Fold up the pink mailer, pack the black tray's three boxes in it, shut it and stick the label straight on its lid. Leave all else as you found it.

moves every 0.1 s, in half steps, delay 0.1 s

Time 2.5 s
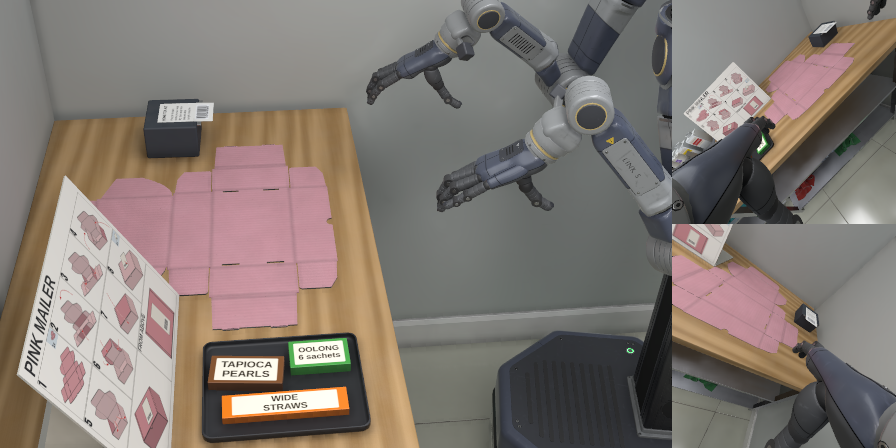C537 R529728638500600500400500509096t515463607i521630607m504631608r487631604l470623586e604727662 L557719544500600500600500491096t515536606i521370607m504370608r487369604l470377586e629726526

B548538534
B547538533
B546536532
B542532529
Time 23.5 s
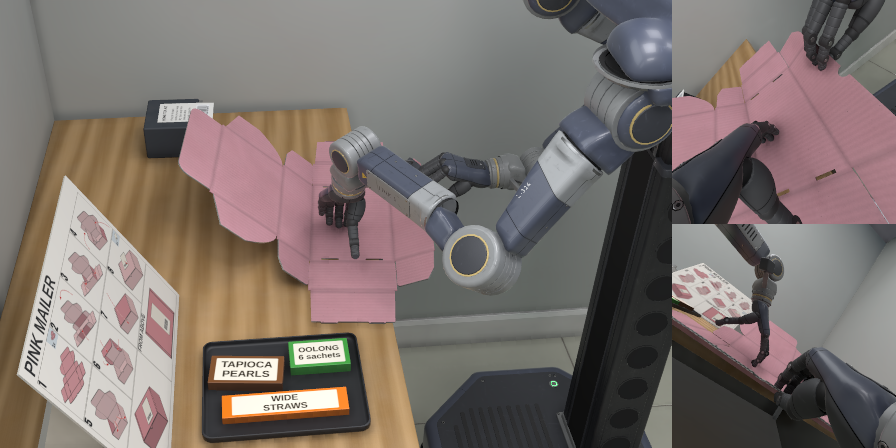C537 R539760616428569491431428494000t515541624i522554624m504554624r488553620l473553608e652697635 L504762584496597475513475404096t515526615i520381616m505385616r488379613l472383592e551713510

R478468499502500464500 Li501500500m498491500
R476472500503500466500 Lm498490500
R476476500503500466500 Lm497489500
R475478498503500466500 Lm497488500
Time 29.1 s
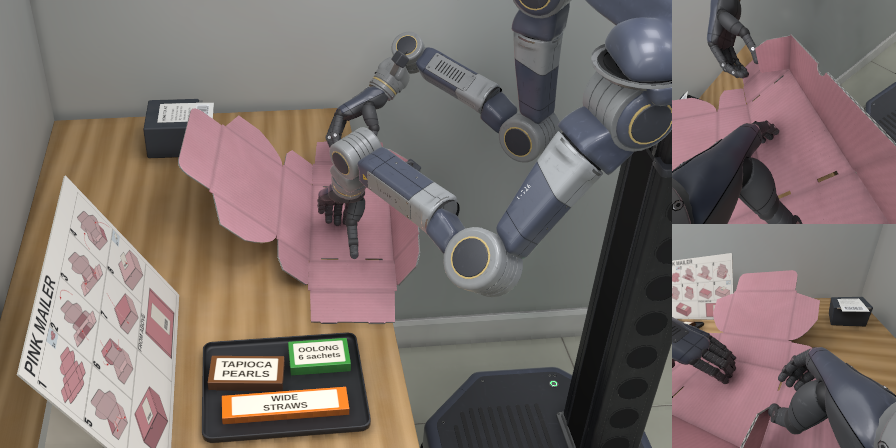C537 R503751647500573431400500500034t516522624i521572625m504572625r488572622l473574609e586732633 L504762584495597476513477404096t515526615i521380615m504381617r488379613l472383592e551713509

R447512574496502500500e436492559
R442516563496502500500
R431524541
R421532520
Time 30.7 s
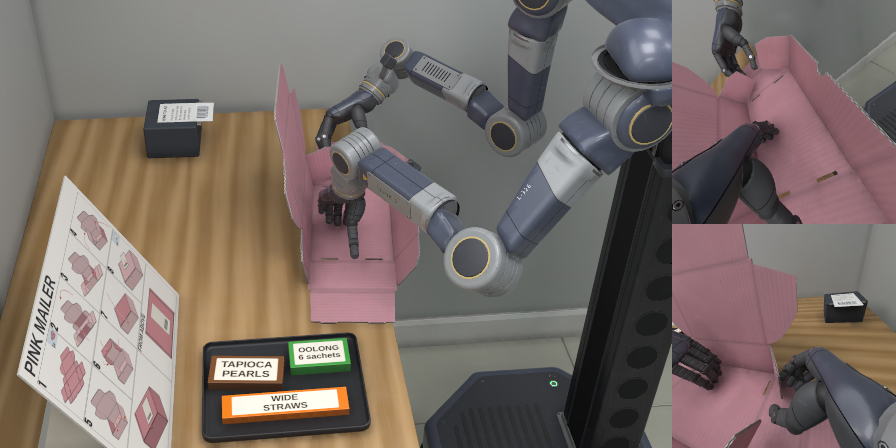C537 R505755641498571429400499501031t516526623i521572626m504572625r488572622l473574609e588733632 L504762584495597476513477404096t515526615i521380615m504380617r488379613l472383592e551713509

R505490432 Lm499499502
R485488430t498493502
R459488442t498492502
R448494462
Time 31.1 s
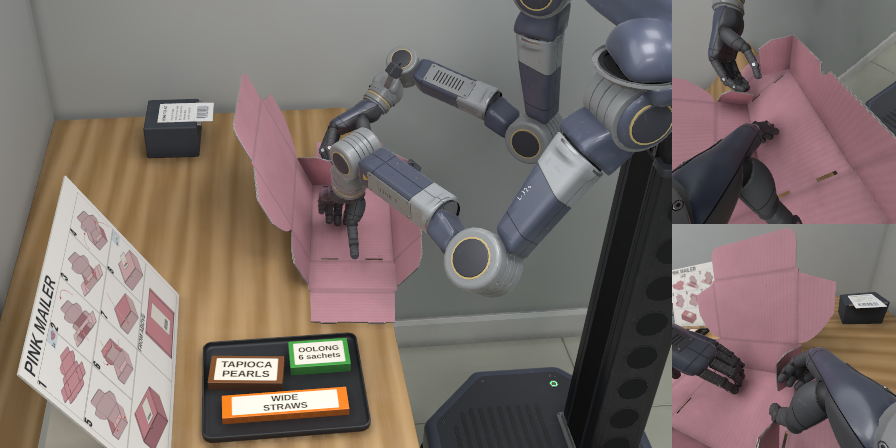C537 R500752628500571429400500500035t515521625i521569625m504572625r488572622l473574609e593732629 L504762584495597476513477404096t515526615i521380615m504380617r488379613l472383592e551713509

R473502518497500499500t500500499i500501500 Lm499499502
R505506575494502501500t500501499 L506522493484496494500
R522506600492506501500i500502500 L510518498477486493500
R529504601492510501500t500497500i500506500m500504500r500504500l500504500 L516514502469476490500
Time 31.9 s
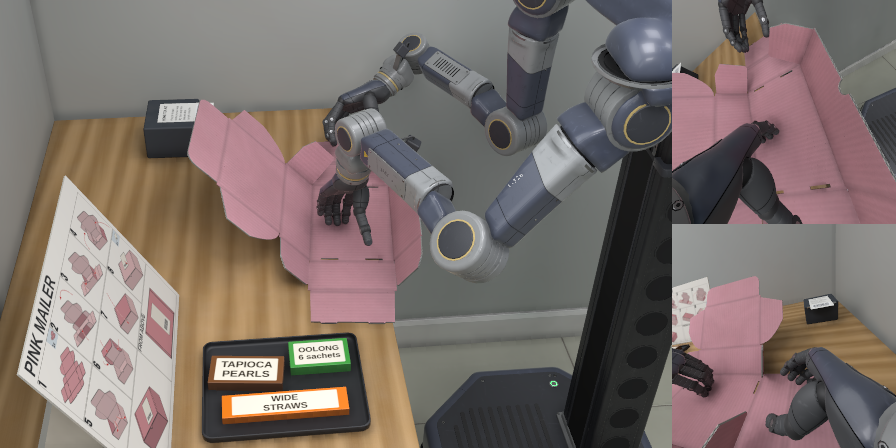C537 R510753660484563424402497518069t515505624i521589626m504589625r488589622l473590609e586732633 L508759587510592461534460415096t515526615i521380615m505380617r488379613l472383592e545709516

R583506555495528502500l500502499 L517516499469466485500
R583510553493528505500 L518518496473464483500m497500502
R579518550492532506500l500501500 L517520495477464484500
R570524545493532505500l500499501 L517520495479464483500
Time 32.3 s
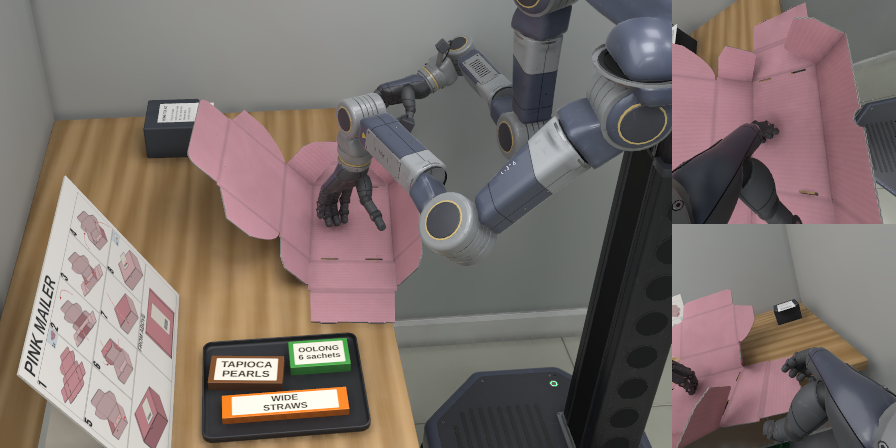C537 R530756674461557427410495544073t515503624i521591626m504590625r488591622l472593608e590732627 L511757590528587458553450431096t515526615i521380615m505379616r488379613l472383592e542707522

R542516525497518503500l500499500 L517520495479464481500m496500503
R511506506l500501500 L517520495480464480500
L515522489482476484500m495501504
Lm495502504
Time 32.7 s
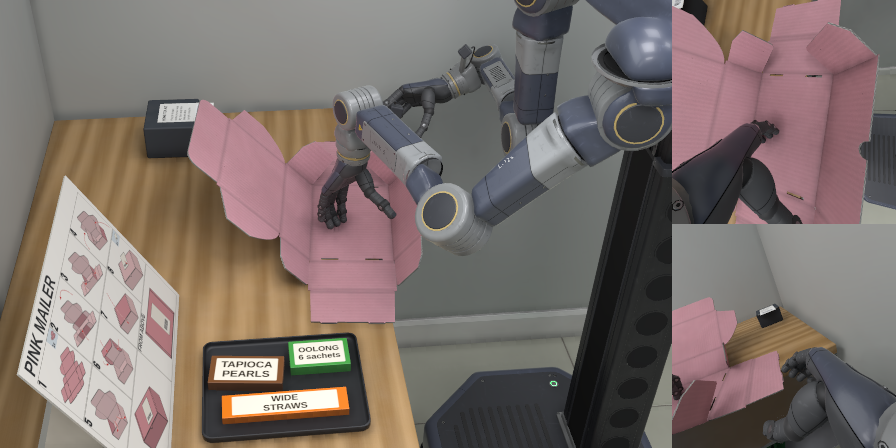C537 R533758676457556429413494548073t515503624i521591626m504590625r488591622l473591608e590732626 L512756592539584462562445443096t515526615i521380615m505379616r488379613l472383592e542707526

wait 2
Lm494502504
Lm494503504
R498498496 Lm494503505
hold
R498498496 Lm493503505
L511526480m493504504
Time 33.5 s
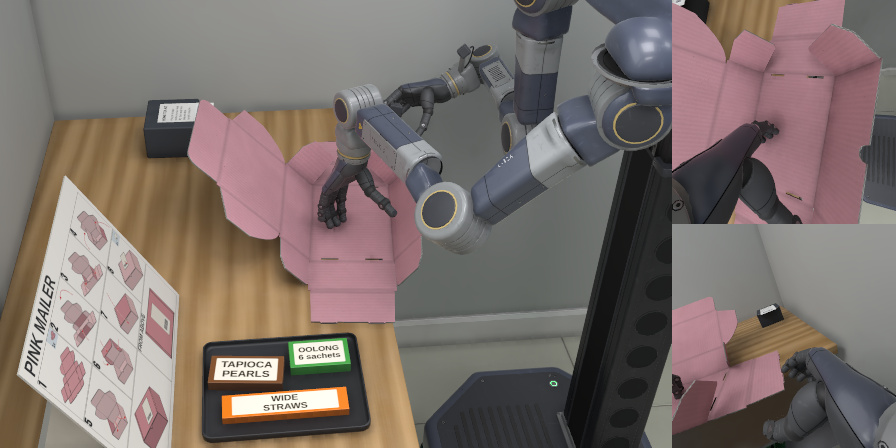C537 R532757676457556429412494548073t515503624i521591626m504590625r488591622l473592608e590732626 L512756592538584462562446443096t515526615i521380615m505379617r488379613l472383592e541707527

hold
R497504499498502501500 L511524480487494486500
R496532500491506504500 L513506481488488488500
R495560502484510509500 L520490485489480490500
R496574500481508513500 L529492507492470492500m496503502
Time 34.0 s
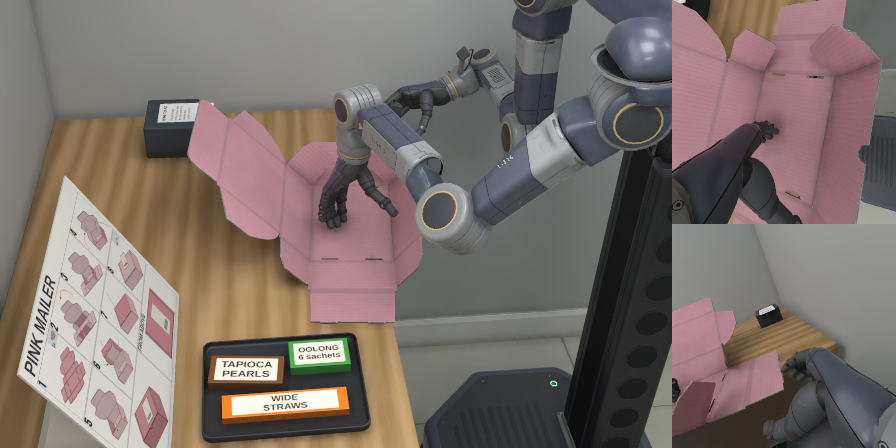C537 R531764676453549427415495552073t515503624i521591625m504590625r488591622l473592608e589733627 L514755591543582463564443449096t515526615i521380615m500381620r487380613l472383592e542707526

R499572492483502512500 L538500527497464497500m499501499e505504517
R499542463490500507500 L531520526500464500500m502499497
R499504439499498503500 L519534518502464504500m503498497
R498462455510490502500 L520534511501464506500m503495498
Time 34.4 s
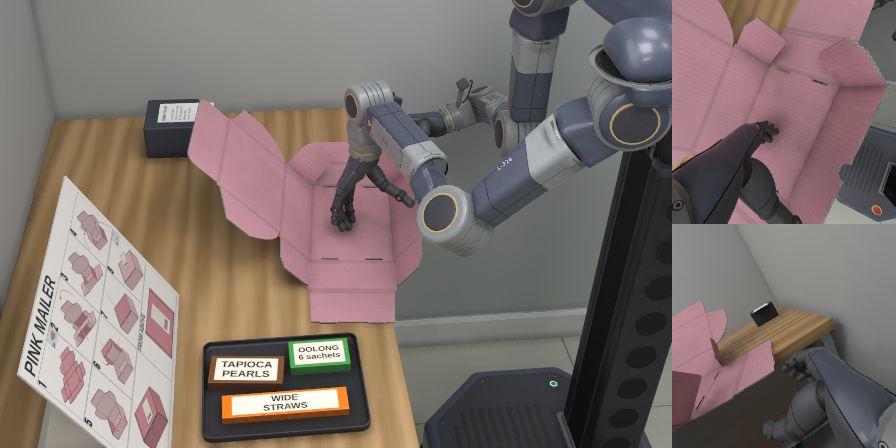C537 R530773669450540423415494553073t515503624i521591625m504590625r488591622l473592608e591732624 L519757597549584477578446468096t515526615i519383616m500386618r487380613l472383592e545710528

R494432487517480503500 L523532507499466507500m504493498
R495426498517476508500 L520532511496468506500i501497499m504493499
R496430491514476516500 L518532512495470504500i501496499m505493499
R489434481513474519500 L519536503498486510500
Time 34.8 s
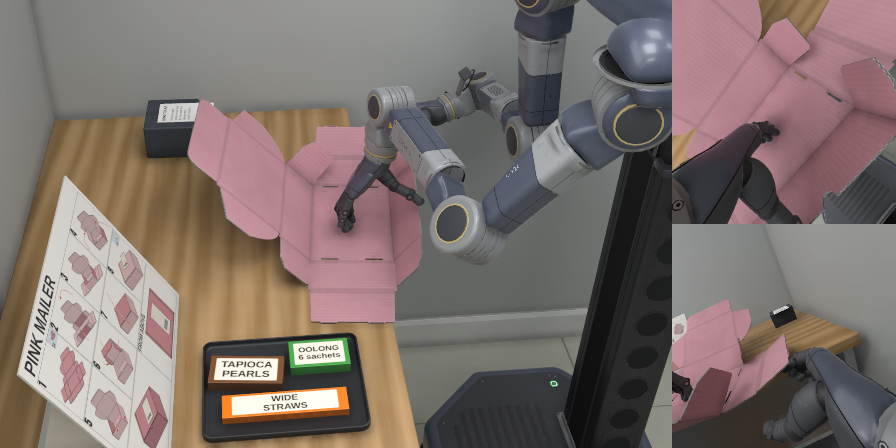C537 R530758666459546421409482537073t515503624i521591626m504590625r488591622l473592608e591732625 L522759600541591490590458489096t515526615i521384617m501382616r487379613l472383592e549714529

R477440473513472519500 L518538492498506514500i501494498m506493500
R468448466513470519500 L513536485498522510500i501494497m507494499e515512476
R458458460512470517500 L505532481496532502500i501495497
R449470455510472517500 L498526481495536493500m507495500
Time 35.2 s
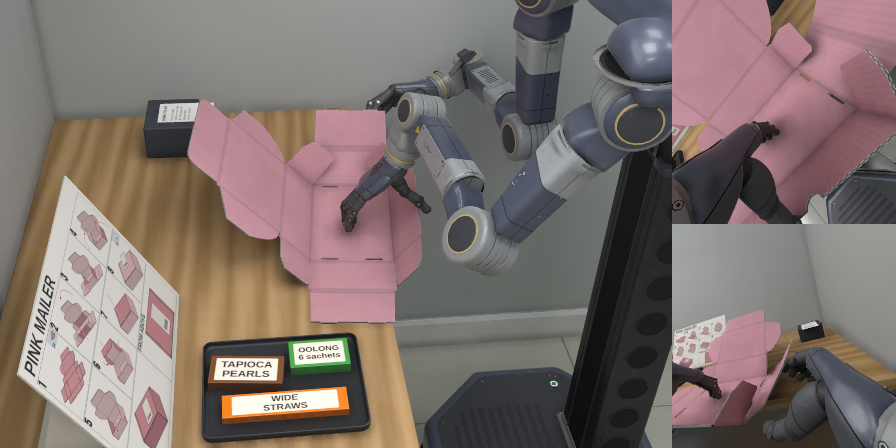C537 R524746659471550418407467513073t515503624i521590626m504590625r488591622l473592608e589732628 L523762598524596487594473479096t519527615i522378615m502379615r488379613l472383592e553717523

R443480451507474516500 L494520481494536485500t495499500i500500499
R438492449506478513500 L491518480493536484500t493499500i500502501m508497502
R435504452502482510500 L489518481493538484500t492497501m506496500r500503502l500502502
R448518462489496500500 L489518481493538484500t493493503i499504502m503498499r500504503l500504503
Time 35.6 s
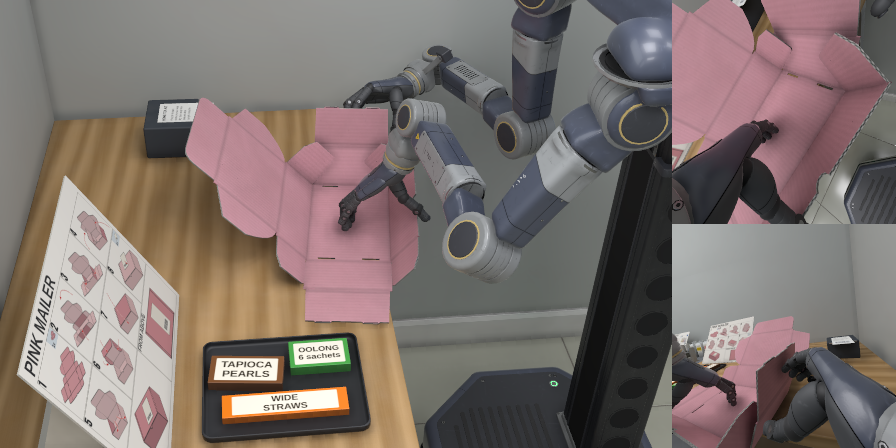C537 R513743649479551417410458497073t515503624i521590626m504590625r488591622l473592608e587732632 L522761595523595478587470461096t522528614i522379614m502380615r488379613l472383592e551715520

R461528471477512493500 L487520481493538484500t493491504i499505502m502499499l500503503
R470530476476516486500 L487520480494538487500m502499500
R472524482483514481500i501500499 L488522477493538490500
R471518489494510476500 L486522478494540492500t493493504e486486484
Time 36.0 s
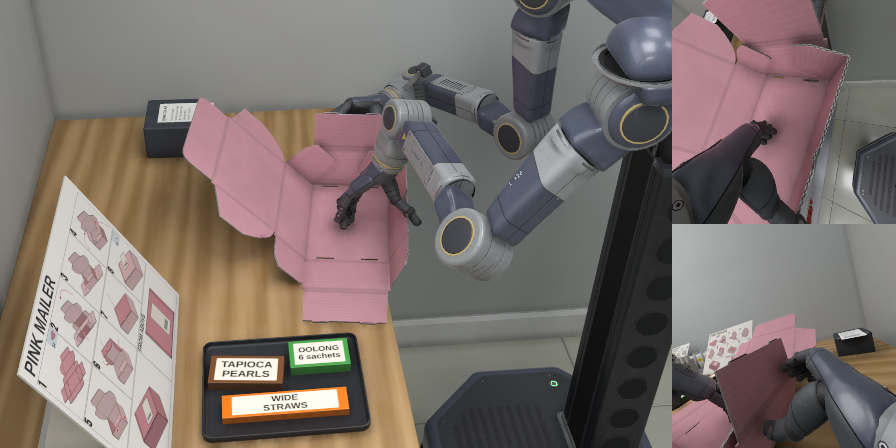C537 R504749643477539411407466510073t515503624i521591625m504590625r488591622l473592608e589732630 L519760593520592467572463441096t522526615i517379614m503381615r488383616l472386595e548712519

R471514493500508471500 L488524477495538493500
R470512496502506471500i500501500 L494524481497524493500
R472512497502504471500i500500501
R472510497502502471500t502502501i499500501
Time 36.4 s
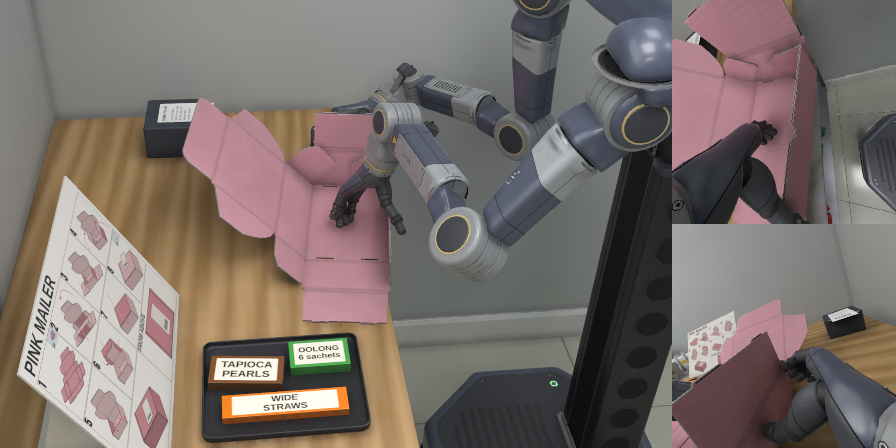C537 R499751642481543412402484513075t513501624i522591625m504590625r488591622l473592608e587733632 L516760591515592465561464430096t518523617i517380614m504382616r488383616l472386596e547711516

R469510499502502471500t502503501
R460512498500500471500t503503501
R452512495500498471500t503504501e463494534
R449512494499494472500
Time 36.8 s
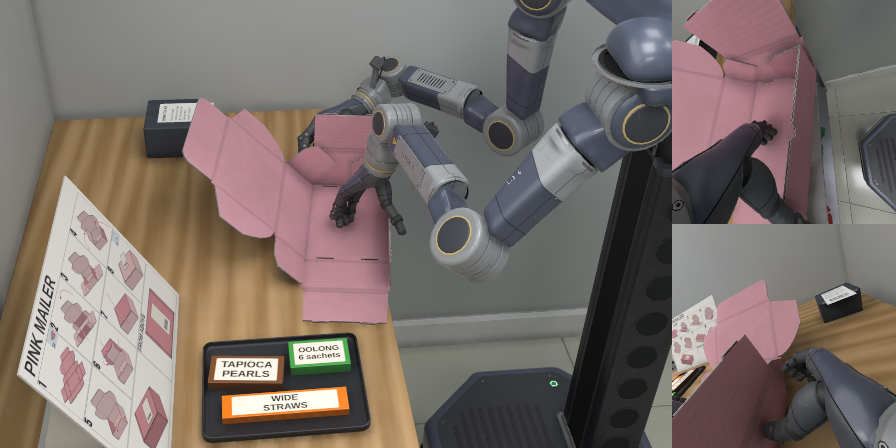C537 R490754641494547412401509512074t514502625i521591626m504590625r488591622l473592608e580732637 L516760591515592465561464430096t518523617i517380614m504382616r488383616l472386596e547711516

R453512492498488477500t503503500
R465508489498480486500t503503500
R476504486499474492500
R485500485498468496500t503502500
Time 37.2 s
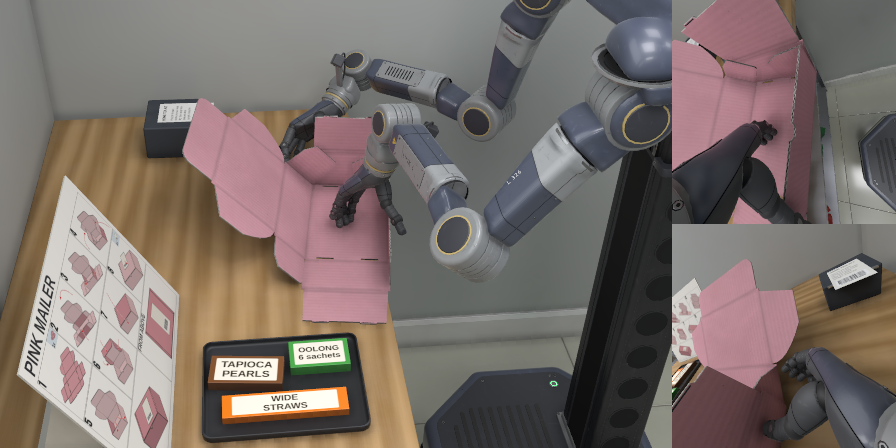C537 R483756640513545412402522497072t515503625i521591626m504590625r488591622l473592608e567728646 L516760591514592465561464430096t518523617i517380614m504382616r488383616l472386596e547711516

R491500484497466499500
R496500486499474498500
R504500489500482500500
R523498492501490506500
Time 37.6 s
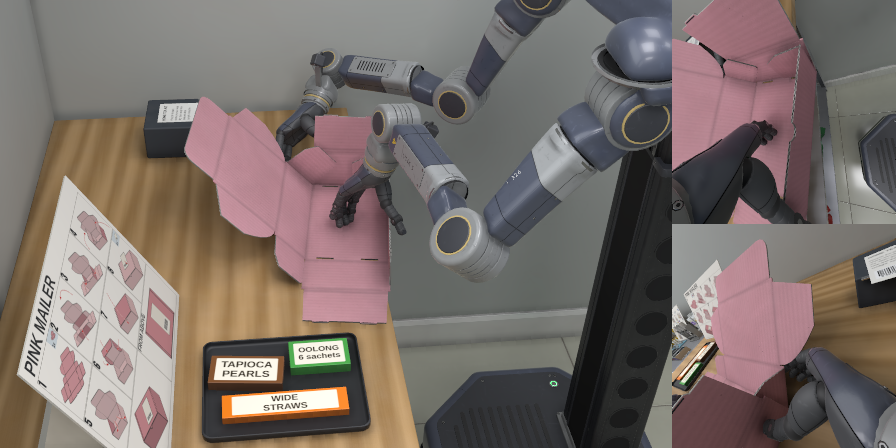C537 R483756638532544416406522476071t516505624i521591626m504590625r488591622l473592608e558723652 L516760591514593465561464430096t518523617i517380614m504383616r488383616l472386596e547711516

R543494494501498513500t502500500
R555492495501502517500t502499500i501500500
R553490496498502521500
R534492498487506515500t501498500i500497500
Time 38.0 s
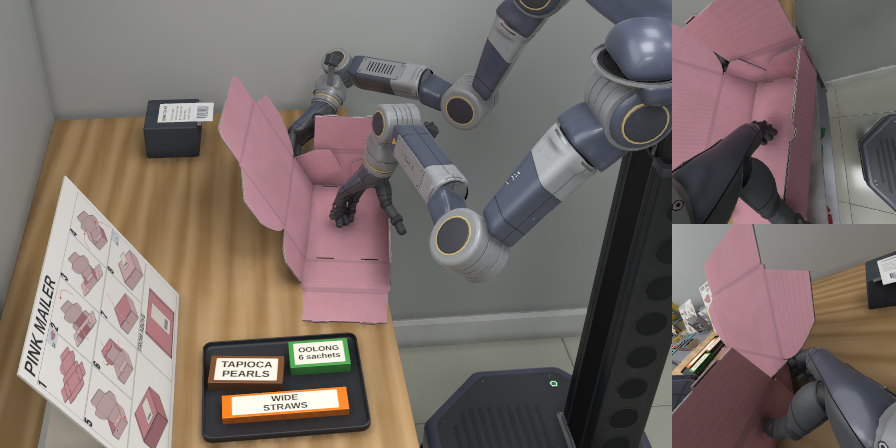C537 R492755637527547416404513476073t516505624i521594625m504590625r488591622l473592608e568728646 L516760591514593465561464430096t519524617i517380614m504383616r488383616l472386596e547711516

R513492499476512504500i500496500
R504488498472514501500i500496500
R501480497471514500500
R499464498475510489500
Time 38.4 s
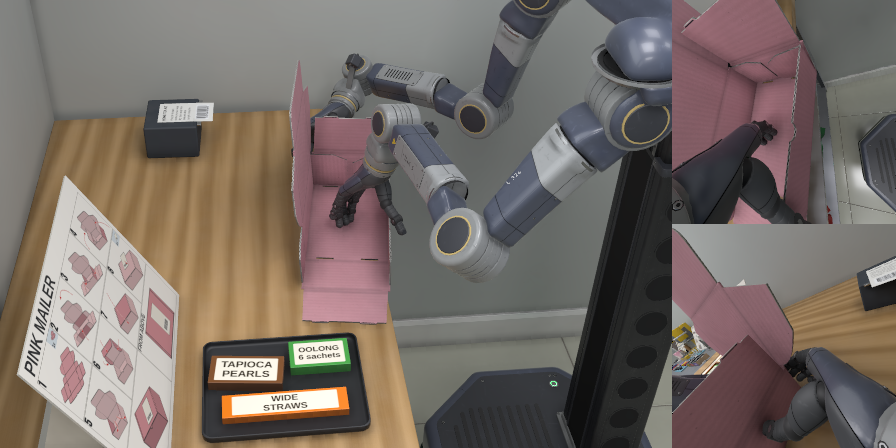C537 R494751637517530406401504483075t514502624i521591625m504591625r488591622l473592608e572729644 L516760591514593465561464430096t519524617i517380614m504383616r488383616l472386596e547711516

R498454496481506478500i500497500
R499462492488510477500
R500478489492516482500
R501492482499524487500t503502501i500498501
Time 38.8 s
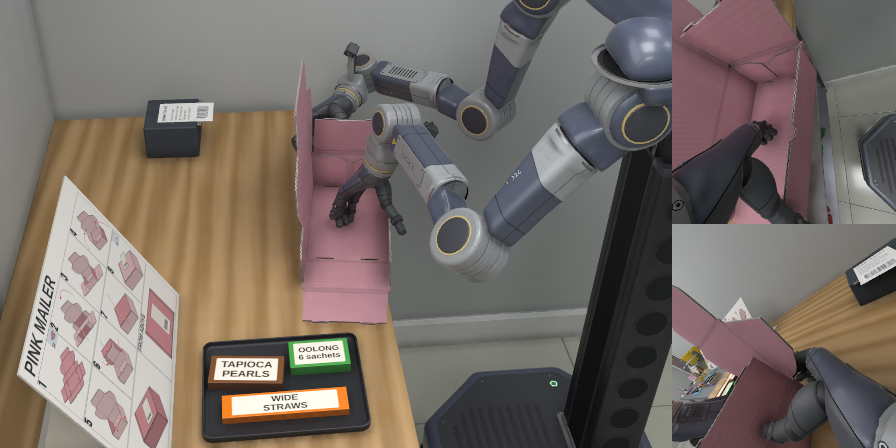C537 R494743636514519403402516489074t515501624i521590625m504591625r488592622l473592608e574730642 L516760591514593465561464430096t519524617i517380614m504383616r488383616l472386596e547711516

R500502476505528491500i500499501
R502512475511528491500t503504500i500501500
R503520477516526491500t501504500r500501500l499501500
R505522487520522496500t498506500i500499500m500498500
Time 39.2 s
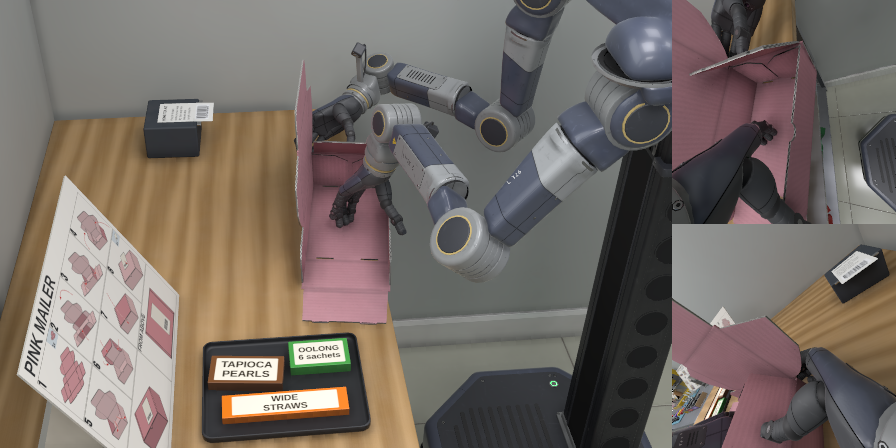C537 R494744633497524403403523509075t518500624i521589625m504591625r488593622l473592608e584732634 L516760591514593465561464430096t518524617i517380614m504383616r488383616l472386596e547711516

R509522496520518500500t497510501i500495500m500497500r500499500l500495501
R508522499517514503500r500499500
R506524499516512506500t496507500i500496500m500496500l500494501
R506526499515512509500t496504500i500499500r499499500l500496500
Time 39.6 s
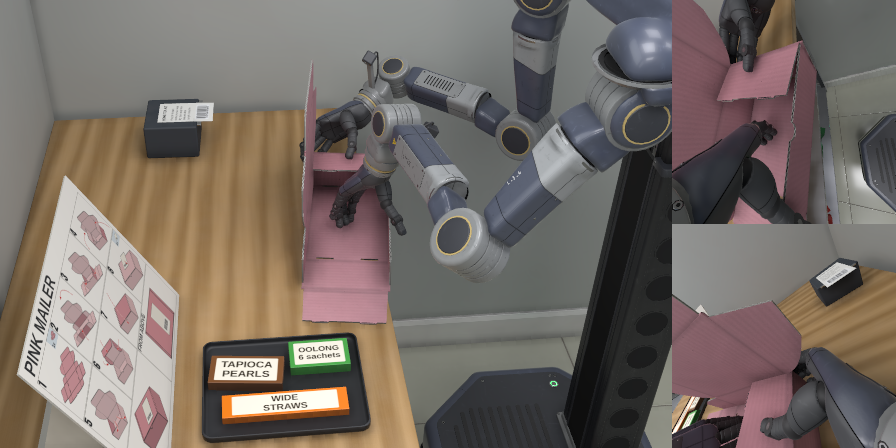C537 R495749632484537408405518524068t520505625i521586625m504590625r489595621l473586609e591732630 L516760591514593465561464430096t518523617i517380614m504382616r488383616l472386596e547711516

R506526499512512512500t495502500m500497500r499499500
R505520498508508508500t494501500
Rt493500500i499500500 L502522490
hold
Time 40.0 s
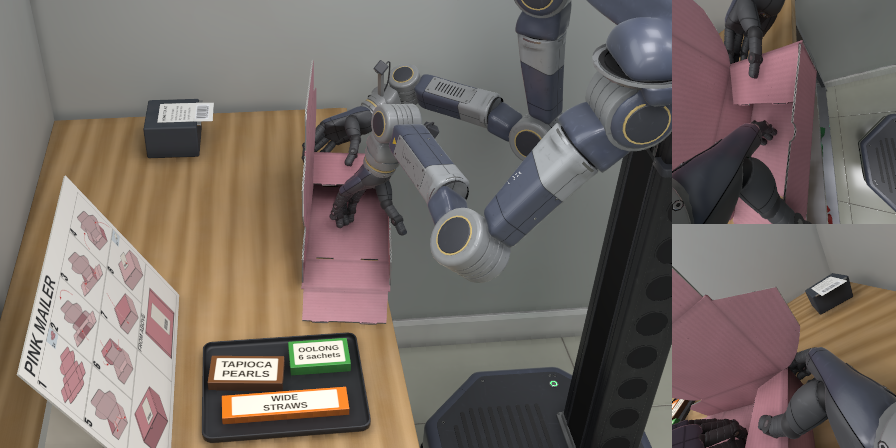C537 R495751632477540411405511529068t523505625i521587625m505590625r488595621l473584609e595732627 L516760591514593465561464430096t519523617i517380614m504382615r488383616l472386596e547711516

hold
R502510499513506494500t492499500m499498500l500501500
R503508501526512489500t492498500i500502500m499500500l500505500
R505508502527518486500t492497500i500505500m499502500r500499500l500507499
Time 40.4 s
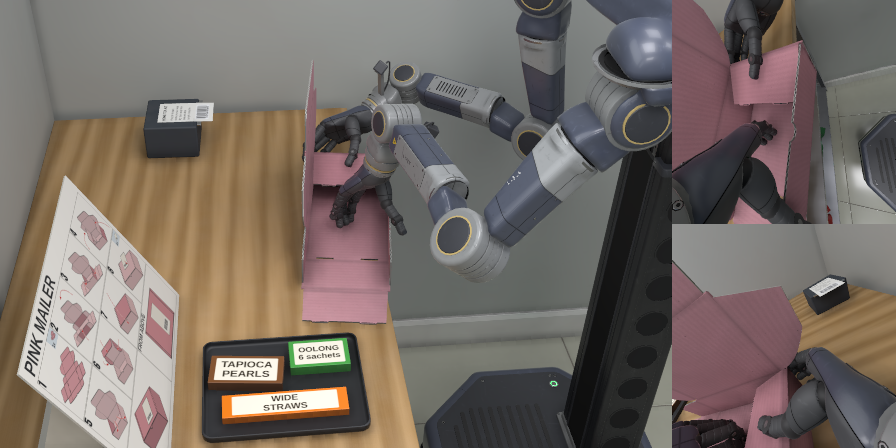C537 R495751633476549416407513534071t523504625i521588625m505592626r488594621l473586609e597732626 L516760591514593465561464430096t519524617i517380614m504382616r488383616l472386596e547711516

R508508503522522486500t492499500i500503500m499500500r500498500
R510510502520522485500t491499500i500502500
R511512500518520481500t491502500m500501500r500496500
R510512498521518478500t493510500i500493501m500498500r500495500l500498501
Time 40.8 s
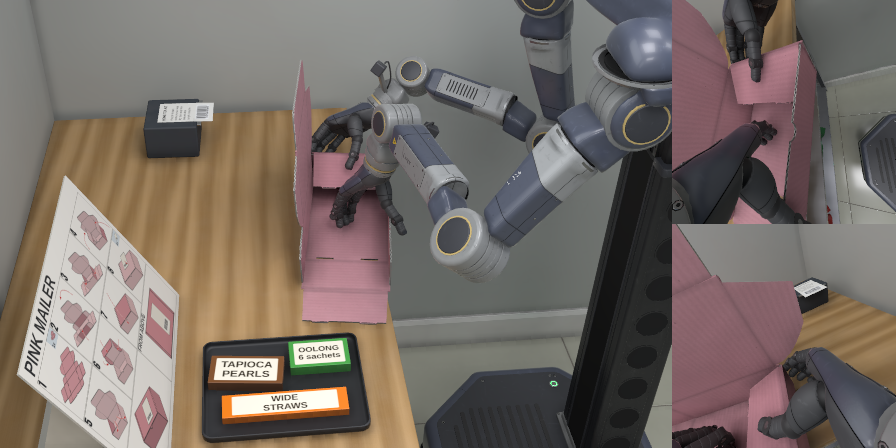C537 R497752634471563428416518550075t522504625i522595625m504592626r488591621l473591608e603731624 L516760591514593465561464430096t519524617i517380614m504382616r488383616l472386596e547711516

R511510495523516477500t495523499i499484501m500494500
R508510494520514480500t495518499i499487501m500495500
R504510494520512485500t496511499i500490500m500496500r500496500l500497500
R504508494518512486500t497511498i500488499m500494499r500493500l500493500
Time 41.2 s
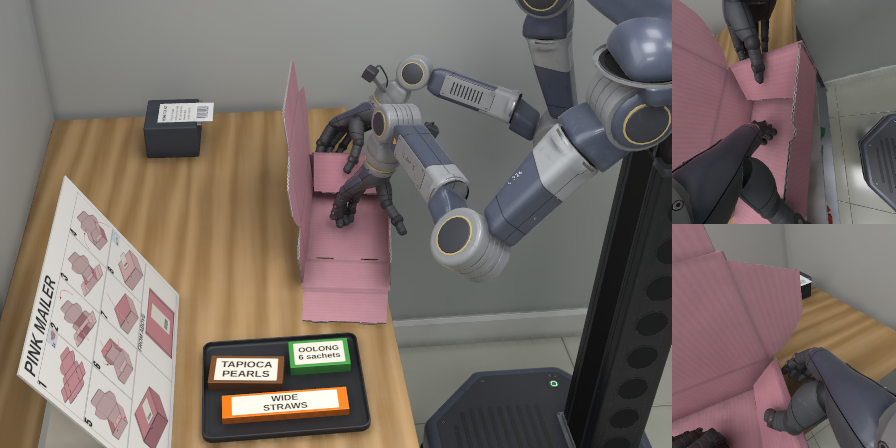C537 R499754634474579444426521564054t519517625i521585626m504587626r488586621l473587609e604731625 L516760591514593465561464430096t519524617i517380614m504382615r488383616l472386596e547711516

R505508496516514486500t498511498i500487499m500493499r500492500l499493500
R503508497517514488500t498513497i500486498m500493499r500493500l499494500
R500508496517514488500t499514497i500486498m500493499r500494500l500495500
R500508496517516488500t499515497i500487498m500493499r500494500l500495500
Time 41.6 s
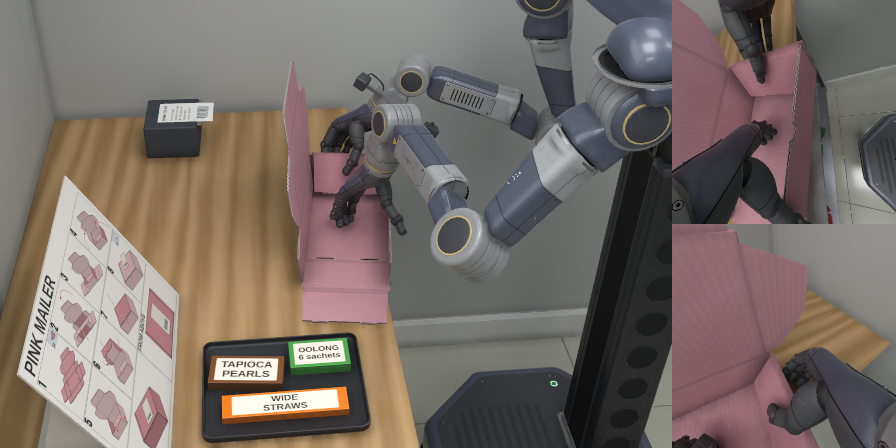C537 R500755634476586455435520573039t518525623i521578625m504578624r488577621l472579609e604731627 L516760591514593465561464430096t519524617i517380614m504382615r488383616l472386596e547711516

R501506497514518487500t500514497i500486499m500494500r500495500l500495500
R501506497512518488500t500513497i500486498m500495500r500495500l500496500
R501504497512520488500t500513497i500486498m500495500r500496500l500495500 L502520490494502492500
R500504496512524488500t500513496i500486497m500495499r500495500l500495500 L501512482499490492500
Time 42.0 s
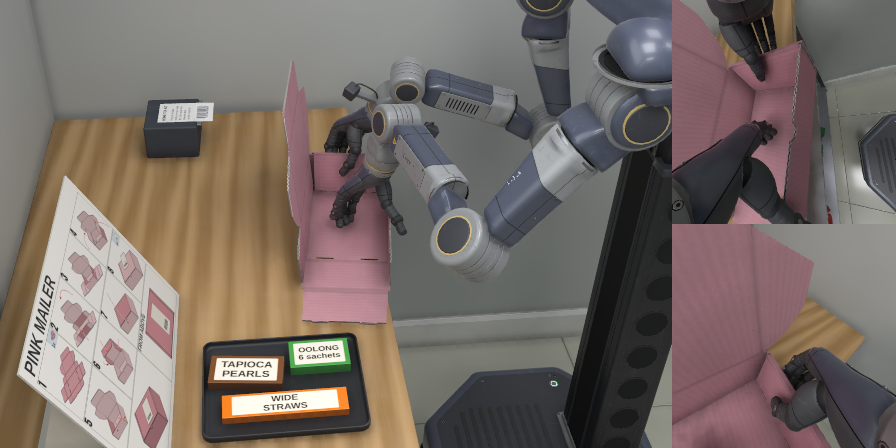C537 R501756634478593469450517585020t518535621i521570625m504570624r488570621l473572609e600732630 L516760591515593466562464431096t518523617i518379614m504381615r488383616l472386596e547711516

R500504496510526489500t501513496i500485497m500495499r500496500l500495500 L501504473505476491500
R501504497509528490500t501513496i499486497m500495499r500496500l500496500 L500496470510470493500
R504502498507530490500t501513496m500496500r500497500l500497500 L500488470512470497500
R504502500504520494500t501515495i499487497m500496500r500496500l500497500 L501484473512474501500t499506497i501498500m499501502r500496497l500497497
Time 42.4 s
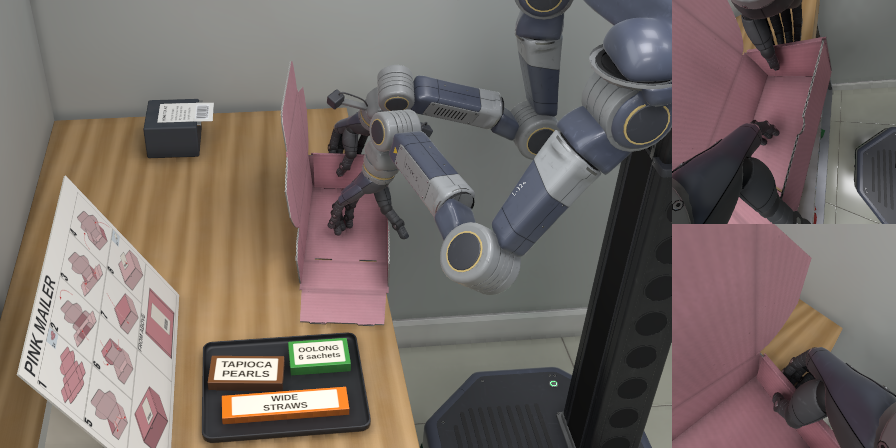C537 R500756633479596479471514595010t518539621i520564624m504564623r488565621l473567609e592732633 L516759585524595479576468443096t515520618i520383616m504379615r488383616l472386595e553715511

Rt501511497i500489497r500496500l500497500 L502488475511476504500t500505497i501498500m500502502r500497498l500497498
Rt501505499i500491498m500499501r500496500l500496500 L500490476509474505500t500500499i500498500m500499500r500498498
R503504501502498499500t501502500i500494499r500498500l500498500 L499492472510474507500t499500500i500501501m500502502
R502512495511494495500t500501500i500498500m500501500r500501500l500501500 L499496468512474508500t500501500m500502501e549520478
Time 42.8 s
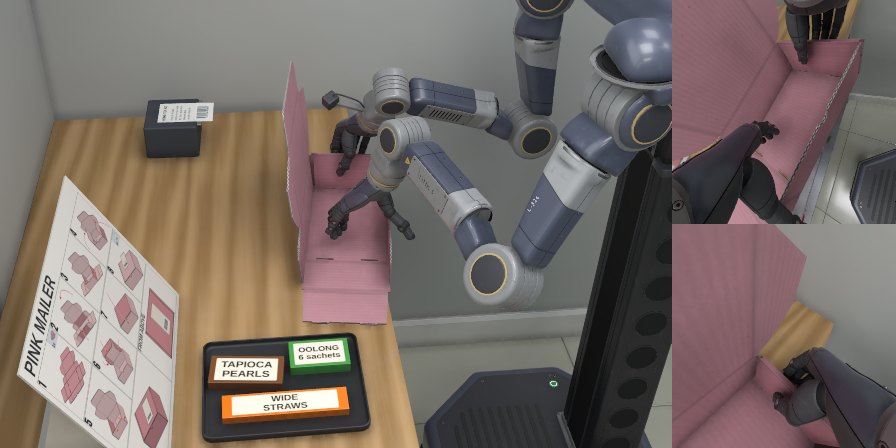C537 R501757634480596482471512595010t519538622i521563625m504563624r488561621l473564609e591732633 L516757580522597491587476457096t515523616i521381617m504380617r487381614l472384593e562720506

R504520489522490495500t499502499i499500500m500499499 L499498468516474506500
R504522489529492500500m500498499 L498498466518474505500
R505518491531494506500t496492502i501500500m500499502r500496500l500495500 L500498465519474505500t500499500i500501500r500501501l500501501
R504510494520496506500i501500500m500499502r500495500 L501500467521474504500m500500501
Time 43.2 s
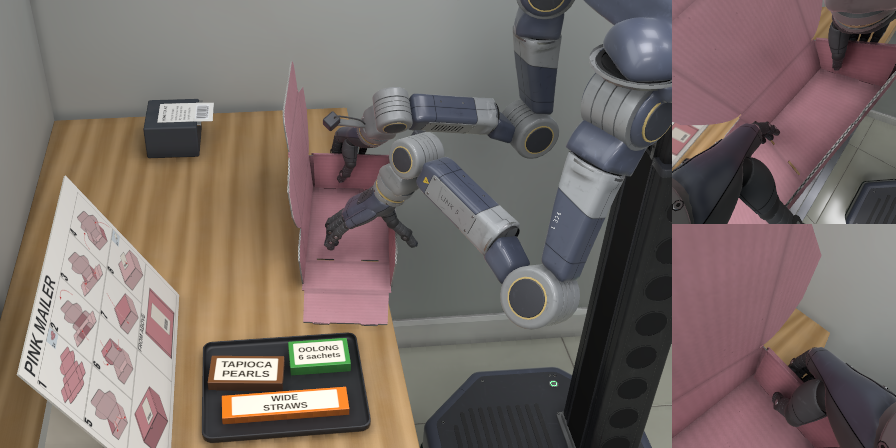C537 R501760633480598501467492594015t517534623i521566625m504562625r488561622l473562609e592732634 L515756573518598510595485473096t515524616i521383617m504382618r488381614l472384594e578726504

R502504499505498502500m500498502r500495500l500495500 L501502469521474504500t500499501m500499500r500501501l500501501
R501502506489500496500m500496501r500495500l500494500 L502502471519474505500t500497502i500502501m500501500e584520526
R500500509479500492500m500495500r500495500 L499500474519476505500t500500501i500500501m500501501e566510510
R500498509474500492500m500494499r500495500l500494500 L499500474521478504500t500497501i500501500m500502501e544496481
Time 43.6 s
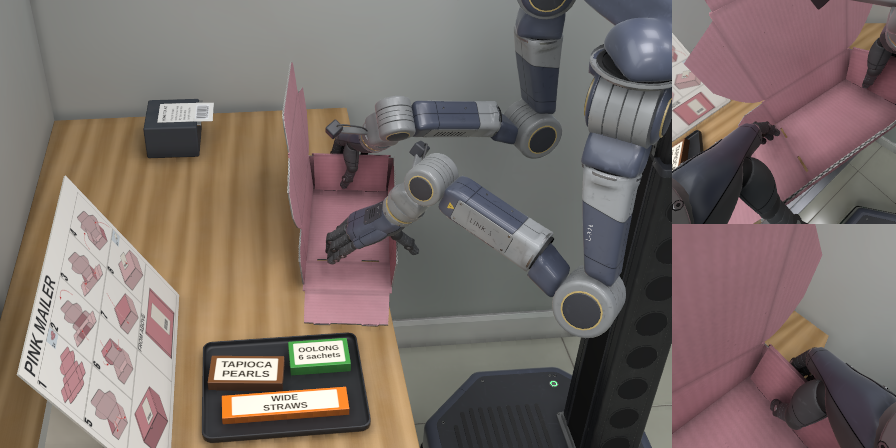C537 R501761633483598491467503594018t516529624i521566625m504558626r488554622l473556609e592732633 L514756568511595529599492490096t515523617i521383618m504382619r488382615l472385594e595730508

R500498509474500492500t500507499i500497500m500498499r500501500l500502500 L501502473521478504500t500501499i500499499m500500501e535488456
R500496509472498491500t501521493i500491497m500496497 L502504471522478506500m500500499e534482448
R501496508472500491500t503533487i499485495m501493496 L503504472524478505500t500503498i500498499m500499499r500499499l500499499e534478448
R500496504484500494500t503527488i499486495m501492496 L503504477524478505500m500499499e529474446
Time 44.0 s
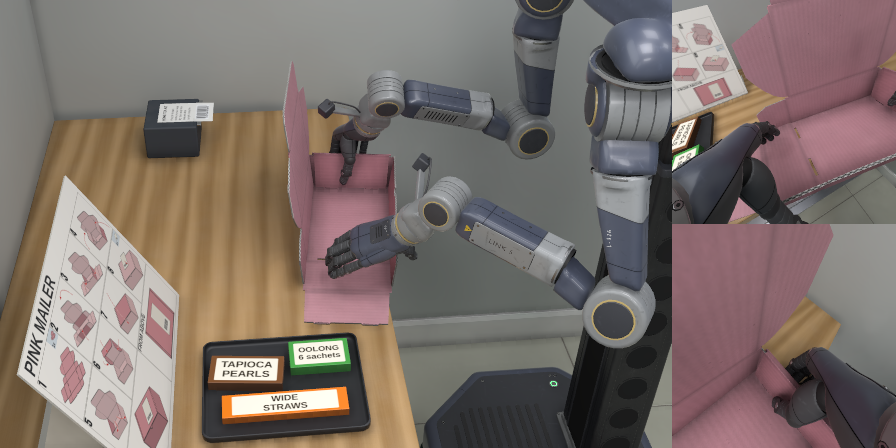C537 R501760634490595472467523592006t516538622i521561624m504557625r488556622l473558609e589732634 L514757562501588547600496506096t515524616i521382617m504382618r488381614l472385594e603726497

Rt501516494i499489496r500499500l500499500 L504504479525480507500t500502499i500498499m500498499r500498499l500498499e526470445
Rt501515494m500491497 L503504477526480508500e527470451
R502498499501500502500i500490497 L503506477526480508500t500502499i500498499m500498499r500498498l500499499e529472461
R504502498514502507500t501517493i500489497m500490496r500499500l500498500 L505506481526480508500t500502499m500498499e530476474
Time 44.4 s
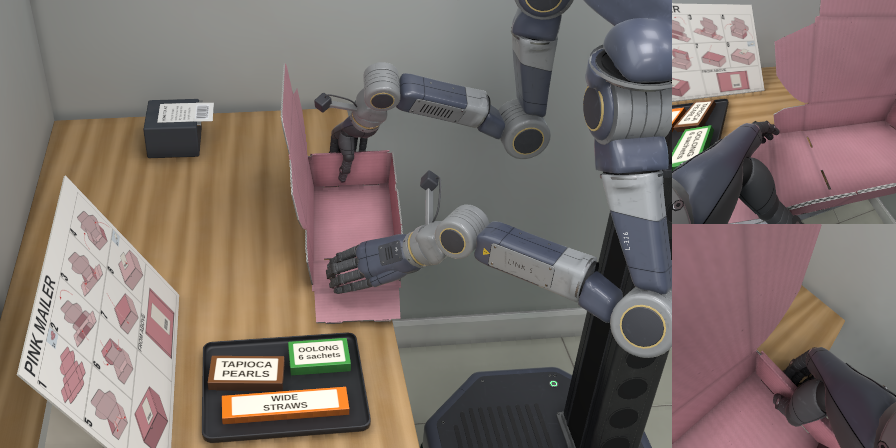C537 R501760634490595472467523592006t516537623i520560624m504556625r488555622l473557609e588733634 L514757558489579560598499519096t515525615i521381616m504380617r487379613l472384594e610720486

R505508496526504510500 L503506483523482507500i500499499r500499499e530482484
R504510494531504510500 L502502490513490505500
R503508492531504510500t502518493i500489496m501491497r500499500l500499500
R502508490526502508500t502521491i500487495m501491496
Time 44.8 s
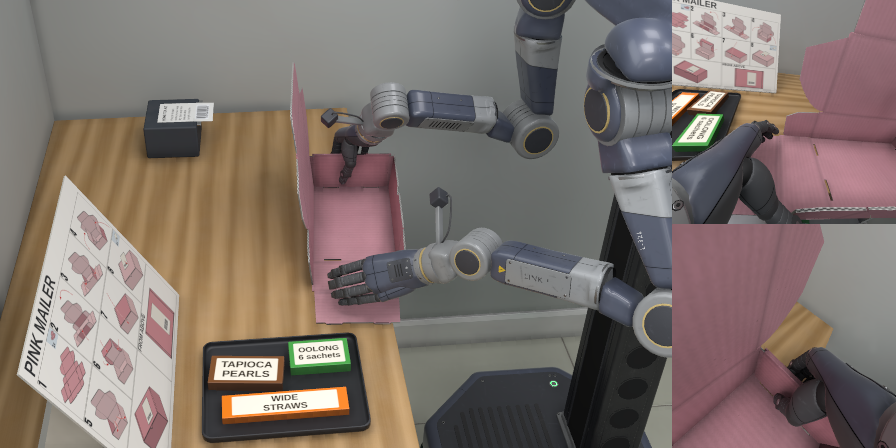C537 R501761634481598497469497595004t516539622i521560625m504555625r488554622l473555610e592732634 L514757556481571568596500527096t515527615i521380615m504379616r487378612l472384593e614717485

R500508491518500505500t503524490i499485494m501489495
R502510490518500505500t503526488i499483493m501488494
R502510490518500505500t503525488i499482493
Rt503524489m502487494
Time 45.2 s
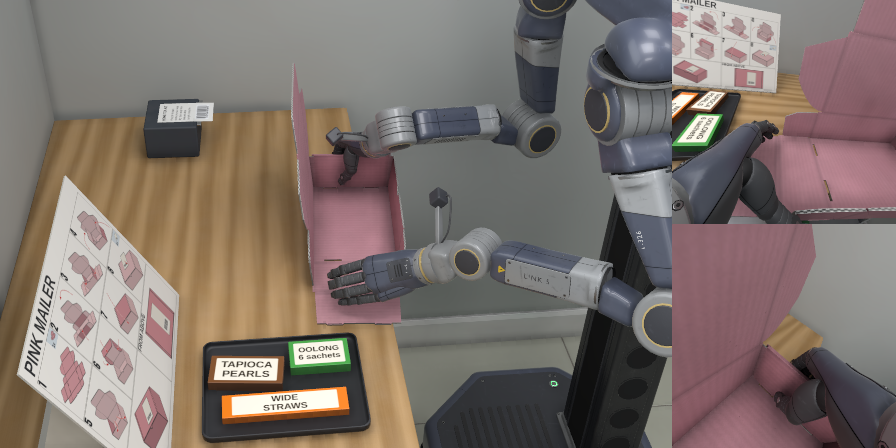C537 R501761633477597509470484594002t516541622i520561625m503556625r488553622l473555610e592732634 L514758556481571567596500527096t515527615i521380615m504379616r487378612l472384593e614717485

Rt502523489i500480492m502486493r500499500
R501508497
hold
hold
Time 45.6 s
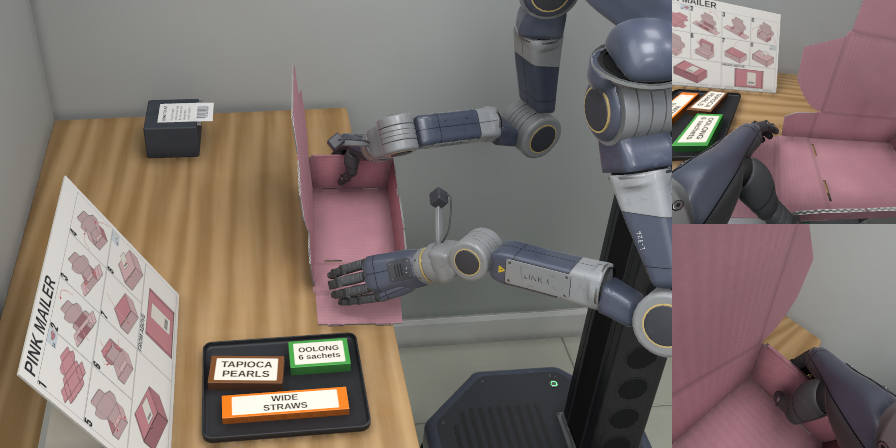C537 R501761633476597510470483594003t517541622i523561625m506556626r488553622l473555610e592732634 L514758556481571567596500527096t515527615i521380615m504379616r487378612l472384593e614717485

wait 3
Rt501522489m499485492
hold
hold
L488502503500492500500t500501499i500499500m500499499l499498498e498510514
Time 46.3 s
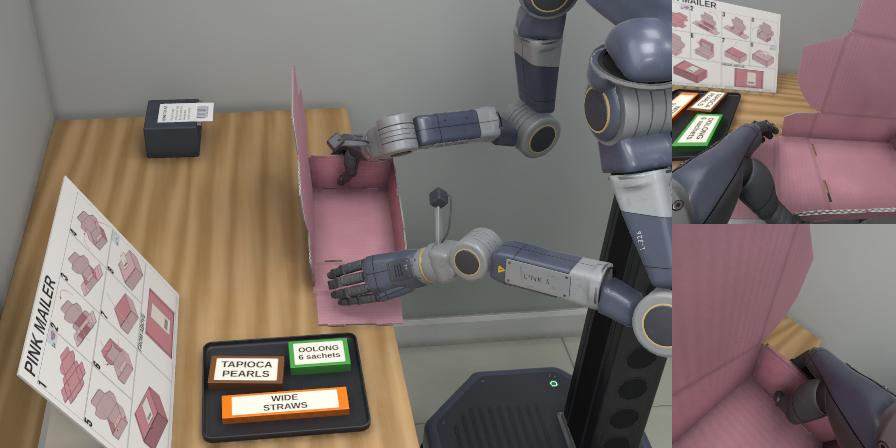C537 R501761633476597510470483594002t517541622i523561625m501555625r488553622l473555610e592732634 L514758556481571567596500527096t515527615i521380615m504379616r487378612l472384593e614717485

Rt500522490i497480491m504487493r501496498 L472504506500486500500e488520527
L453504508e459520516
L441502511500502500500t500500501i500501501m500501501l500499499e436512500
L461500521501516502500e430492474
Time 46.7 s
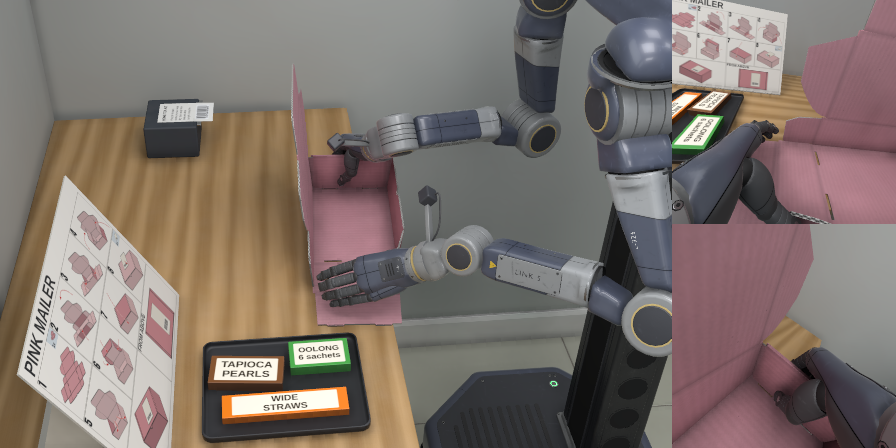C537 R501761632476597510470483594002t518541622i519561625m504555625r488551621l473555610e592732634 L506758557477571566595500532096t515527614i521379615m504378616r487378612l472383593e605721487

L489498529503528501500t500499500e429468448
L503498527503530501500e433456447
Rt498521490i501480491 L509496520501526502500i500505503m500505503r500504503l500503503e446456456
L518496512500518500500t501495503m500502501r500508505l500506505e468466468
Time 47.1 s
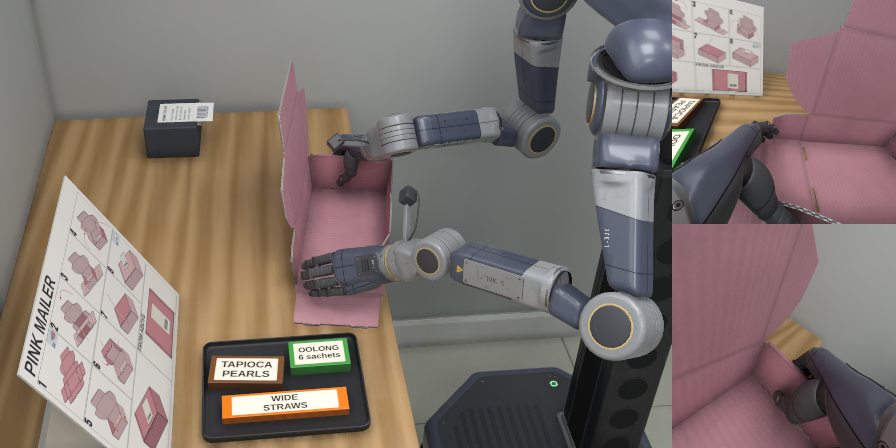C537 R501761632476597510470483594002t518541622i519561625m504555625r488550621l473555610e592732634 L504758563491570571599500513096t514526615i521380616m504379617r487379612l472383593e590712476

L525496507500512500500t501494503i500505502m500501500r500507505e488478477
L518496505500508500500t501494503i500503501m500501499r500505503l500504503e490480483
Rt497521491 L509496505500508500500t500496502i500502501m500501500
L505496507t500497502
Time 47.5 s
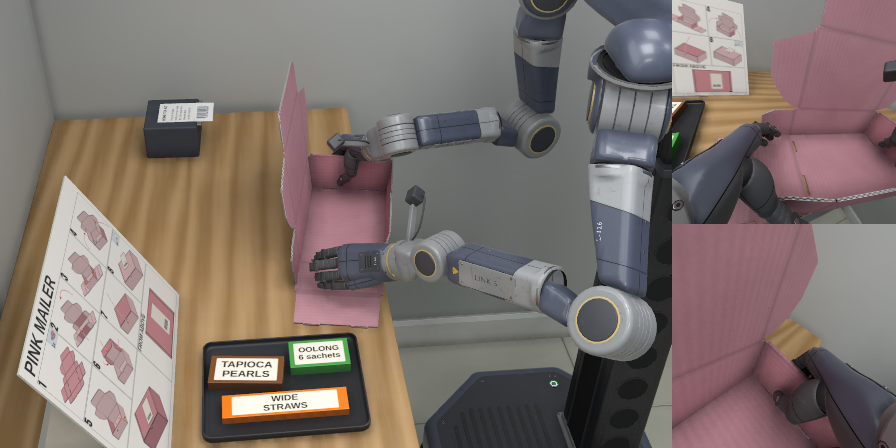C537 R501761632476597510470483594002t518541622i520561625m504555625r488550620l473555610e592732634 L508757564498570571600500504096t515520618i521386619m504383618r488387618l472390598e587707472

L502498510t500497501i500502501m500502501r500501501
L500498515500498500500t500495502i500504502m500503502r500502501l500501501
L499498518498496501500t500498501i500502501m500502502r500502501l500502501
Rt496521490i500479491m501487493 L500498530i500501501r500502501l500502501
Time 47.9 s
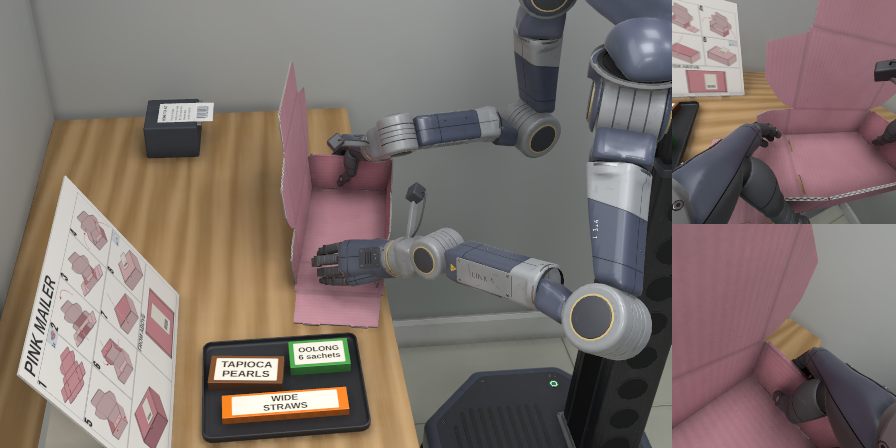C537 R501761632476597510470483594002t518541622i520561625m504555625r488550620l473555610e592732634 L508757567497570571600500503096t514516620i521389621m504385619r488389619l472391599e588710475

L499498547500498500500t501499501i500501501m500502501r500502502l500502501
L499498566t501498501i500502501m500502501r500502502l500502501
Rt494520491i498480492 L499500581t501497501i500503501m500503501r500503501l500502502
L497500587t501497501m500502501
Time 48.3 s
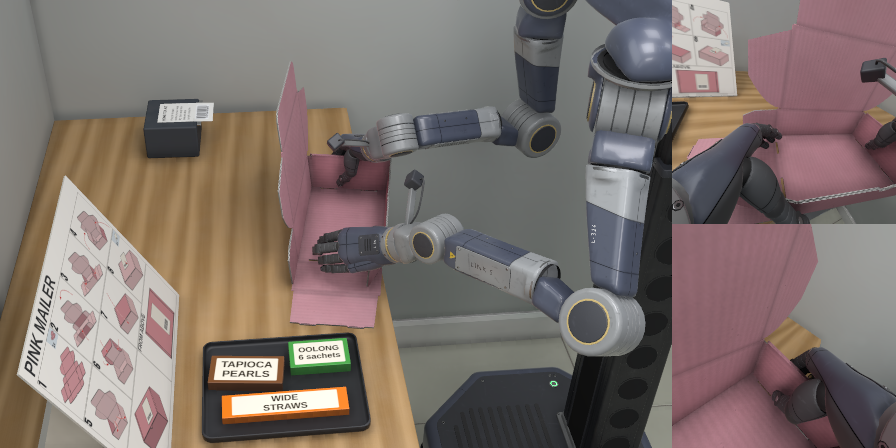C537 R501761633476597510470483594002t520540622i522561625m507554625r489549620l473555610e592732634 L507756578497570571600500504096t514515621i521391622m504387621r488391621l472394600e588720487

L497502578
L501502548i500501501m500501501r500500501l500501501
Lr500500501
Rt492521490i499480491 Lt500499500
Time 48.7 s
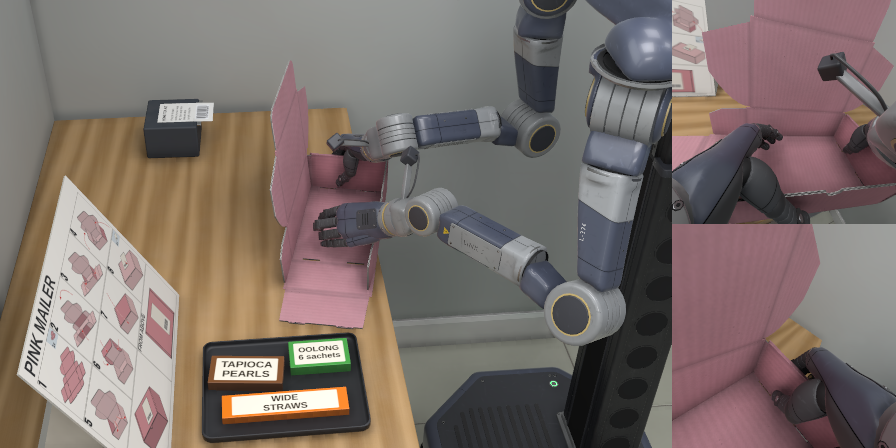C537 R501761633476597510470483594002t520540622i521561625m507554625r489549620l473555610e592732634 L507756591497571571600500504096t515513621i521392622m504389622r488392621l472395602e588726498

Lr500501500
hold
hold
Rt492520491
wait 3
Rt491520490
hold
